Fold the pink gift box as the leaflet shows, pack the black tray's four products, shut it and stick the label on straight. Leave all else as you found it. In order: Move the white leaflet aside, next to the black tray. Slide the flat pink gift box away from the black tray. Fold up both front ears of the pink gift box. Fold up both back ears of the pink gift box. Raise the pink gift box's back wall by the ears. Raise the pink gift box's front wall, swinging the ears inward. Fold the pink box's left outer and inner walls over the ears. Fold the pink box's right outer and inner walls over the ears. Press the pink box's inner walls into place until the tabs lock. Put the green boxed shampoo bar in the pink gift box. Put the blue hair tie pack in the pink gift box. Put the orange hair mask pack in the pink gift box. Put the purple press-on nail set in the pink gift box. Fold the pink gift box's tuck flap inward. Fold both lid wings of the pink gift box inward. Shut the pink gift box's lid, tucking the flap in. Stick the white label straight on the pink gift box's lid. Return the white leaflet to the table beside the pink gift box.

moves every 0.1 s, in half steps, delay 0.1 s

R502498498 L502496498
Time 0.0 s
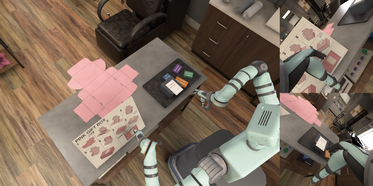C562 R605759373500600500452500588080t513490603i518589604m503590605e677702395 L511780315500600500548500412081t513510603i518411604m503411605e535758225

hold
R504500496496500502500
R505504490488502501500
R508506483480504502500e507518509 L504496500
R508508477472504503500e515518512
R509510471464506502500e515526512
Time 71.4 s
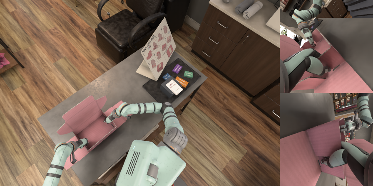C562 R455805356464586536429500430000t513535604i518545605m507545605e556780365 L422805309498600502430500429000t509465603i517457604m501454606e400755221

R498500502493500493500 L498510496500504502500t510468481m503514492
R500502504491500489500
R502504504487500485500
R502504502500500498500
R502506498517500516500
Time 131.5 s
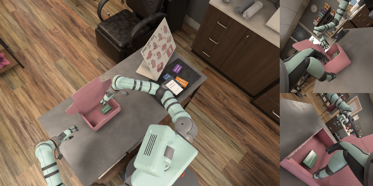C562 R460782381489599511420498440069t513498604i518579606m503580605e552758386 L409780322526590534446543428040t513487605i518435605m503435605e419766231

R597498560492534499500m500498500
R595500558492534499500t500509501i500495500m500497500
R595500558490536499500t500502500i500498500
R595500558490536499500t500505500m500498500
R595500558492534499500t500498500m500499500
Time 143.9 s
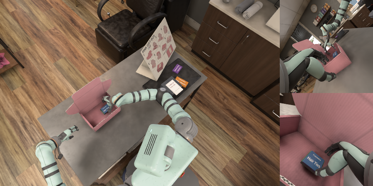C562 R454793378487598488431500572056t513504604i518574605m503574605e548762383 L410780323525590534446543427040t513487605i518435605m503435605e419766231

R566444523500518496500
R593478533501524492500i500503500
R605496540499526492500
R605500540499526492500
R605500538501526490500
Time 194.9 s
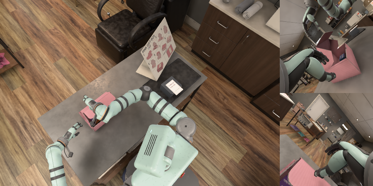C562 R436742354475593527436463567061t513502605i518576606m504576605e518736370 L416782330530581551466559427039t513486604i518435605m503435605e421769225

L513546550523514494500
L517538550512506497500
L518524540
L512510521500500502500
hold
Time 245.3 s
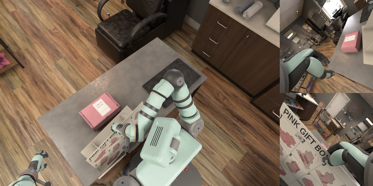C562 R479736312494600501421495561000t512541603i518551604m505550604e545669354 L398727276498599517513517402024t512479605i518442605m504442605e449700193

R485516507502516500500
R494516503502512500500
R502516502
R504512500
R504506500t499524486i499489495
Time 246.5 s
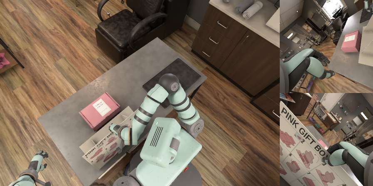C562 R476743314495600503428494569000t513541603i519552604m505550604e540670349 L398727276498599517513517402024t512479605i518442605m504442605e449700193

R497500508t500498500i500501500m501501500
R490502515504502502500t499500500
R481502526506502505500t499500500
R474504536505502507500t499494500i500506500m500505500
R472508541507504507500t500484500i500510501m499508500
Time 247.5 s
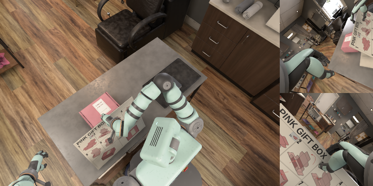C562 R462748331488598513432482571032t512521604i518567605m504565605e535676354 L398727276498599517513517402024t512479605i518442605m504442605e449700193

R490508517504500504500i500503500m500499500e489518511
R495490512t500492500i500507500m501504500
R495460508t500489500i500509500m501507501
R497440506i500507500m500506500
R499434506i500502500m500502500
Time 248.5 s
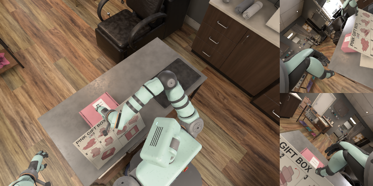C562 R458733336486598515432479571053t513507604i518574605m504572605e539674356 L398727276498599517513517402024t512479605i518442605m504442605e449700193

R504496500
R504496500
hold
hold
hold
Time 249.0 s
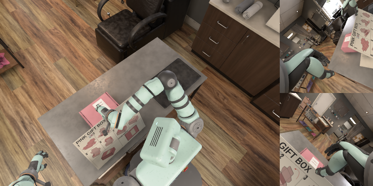C562 R458733336486598515432479571052t513507604i518572605m504572605e539674356 L398727276498599517513517402024t512479605i518442605m504442605e449700193

hold
hold
hold
hold
hold
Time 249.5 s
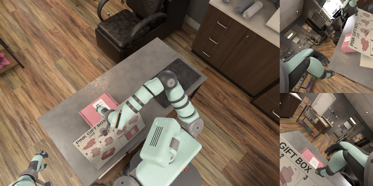C562 R458733336486598515432479571052t513507604i518572605m504572605e539674356 L398727276498599517513517402024t512479605i518442605m504442605e449700193

done
